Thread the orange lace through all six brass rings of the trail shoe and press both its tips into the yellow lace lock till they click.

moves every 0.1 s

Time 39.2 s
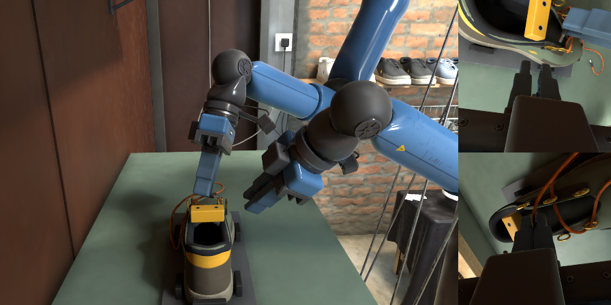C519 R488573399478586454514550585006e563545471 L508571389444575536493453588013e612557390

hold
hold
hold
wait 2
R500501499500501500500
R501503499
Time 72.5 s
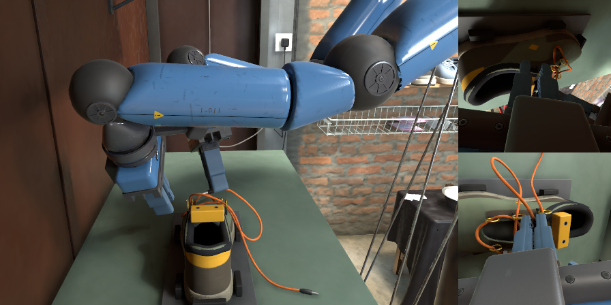C519 R495572401526587458526452416006e547532466 L474571386517587547493453588013e542517375

R488503493499499499500
R495501498
hold
hold
hold
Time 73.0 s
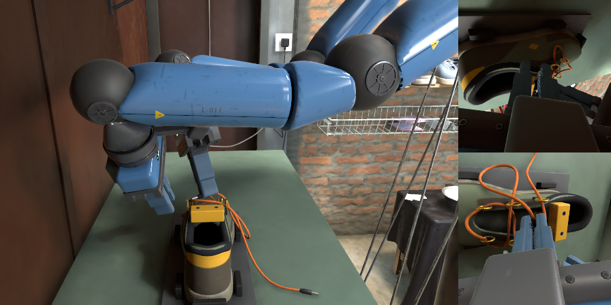C519 R491573399529586458527450418006e543529464 L474571386517587547493453588013e542517375

hold
R500501499
R499503498
R499504498499500500500
R498504498
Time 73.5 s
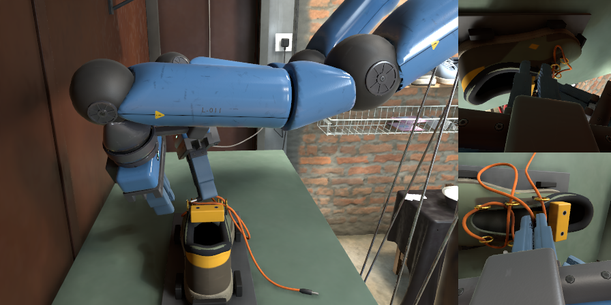C519 R491574398529586457527450418006e543528464 L474571386517587547493453588013e542517375

R497503498 L500501502500501499500
R495501498500501500500 L500503503500501498500
R494501497502504502500 L499505505500501497500
R494500496504508505500 L498506506500502497500
R495501495506512507500 L499505508
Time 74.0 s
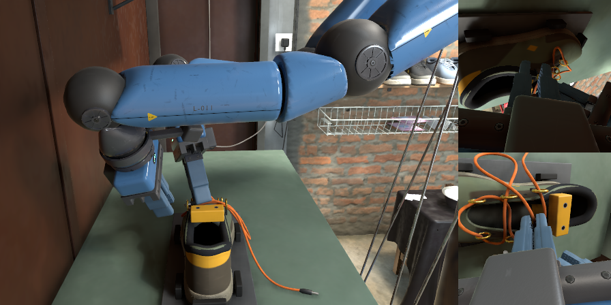C519 R488575397525587458525452416006e543527463 L474573388521586547493453588013e539511376

R496502496507514507500 L500504510
R498501497507515507500 L503504512500500500500
R498500498507514507500 L505504513
R499500498505509505500 L506504511
L506503508
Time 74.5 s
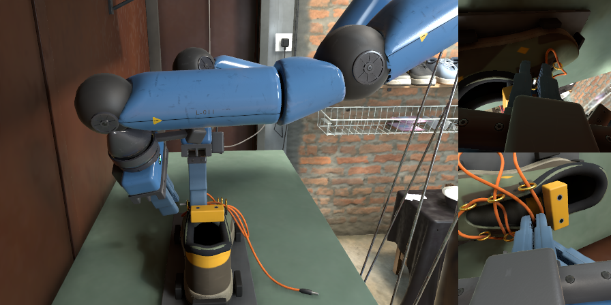C519 R487576395503594466507466406006e549532461 L475575394522586547494453588013e540515379

R500500500500500500500 L506503504
L505503502
R500500500
L502500501
hold
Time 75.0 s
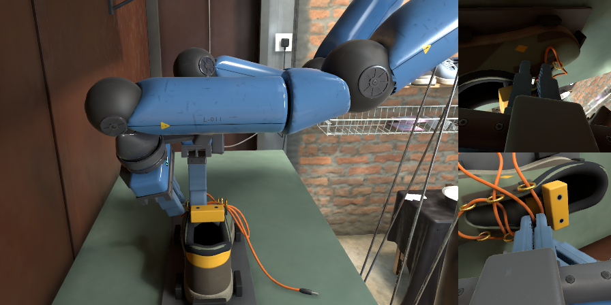C519 R486576395503594466507466406006e549532461 L477577396522586547494453588013e543519380

L500500500500500500487
hold
hold
hold
hold
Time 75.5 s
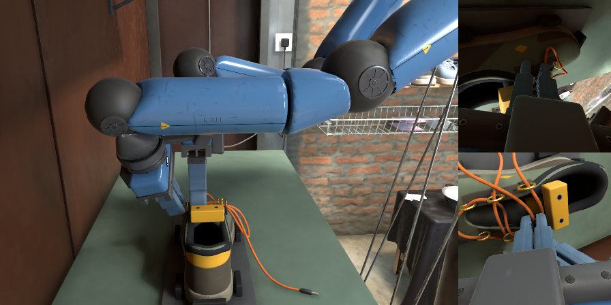C519 R486576395503594466507466406006e549532461 L477577396522585547494453588004e543518380

hold
hold
hold
R500500500500500500510
R500500500500500500507
hold
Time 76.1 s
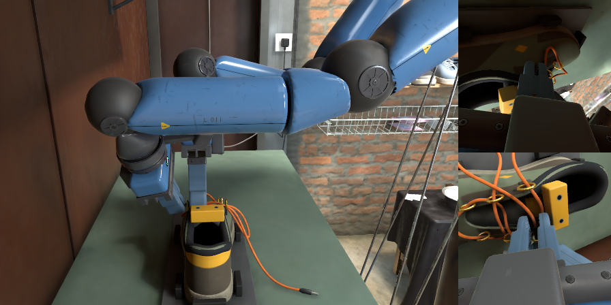C519 R486576395503594466507466406016e549532461 L477577395522586547494453588003e543518380

hold
R500496501500500501500 L499499500
R500491503500501502500 L495499500500501502500
R500489505500502504500 L491498500500502504500
R499489505500502505500 L487497501500502505500
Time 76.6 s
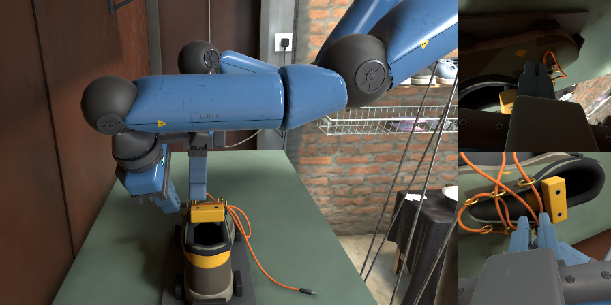C519 R486573396498594466507466406013e551533462 L474576395520586547497453588003e542517380

R494491503500502505500 L485496501499502506500
R487495501500502505500 L484495501499502506500
R482498499499501505500 L486495500500501505500
R481500498499501504500 L489495500500501504500
R484503498500501502500 L493497501
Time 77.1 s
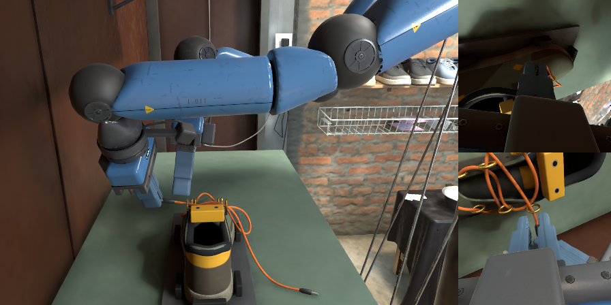C519 R478571396489593465507466406013e549532462 L467574396514588545504454589003e538511380

R489505498 L497498501
R494506498
R498506497
R500506498
R501504499
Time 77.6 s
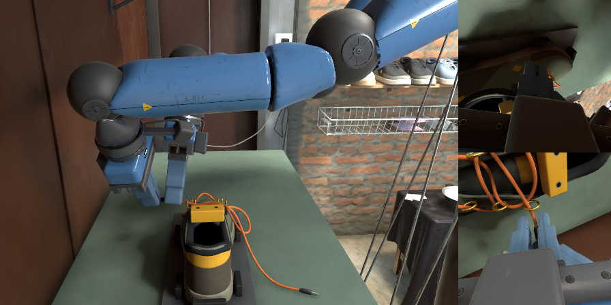C519 R476575395489593465507466406013e547530461 L466574396513588545504454589003e537509380

hold
hold
R500499500500500500487
hold
hold
hold
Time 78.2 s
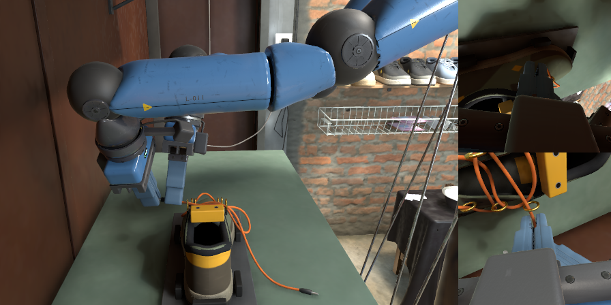C519 R476575395489593465507466406006e547530461 L466574396513588545504454589003e537509380

hold
hold
hold
hold
R501500501
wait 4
L500499499500500500510
L500499499500500500509
hold
hold
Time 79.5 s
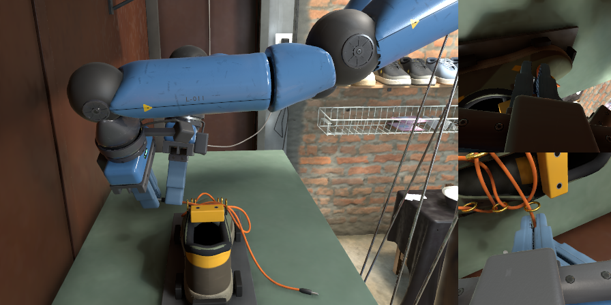C519 R476575395489593465507466406006e547530461 L466574396513588545503454589012e537509380

hold
hold
L499498499502500501500
L498495496507500502500
R499499504499502498500 L498493492510498503500
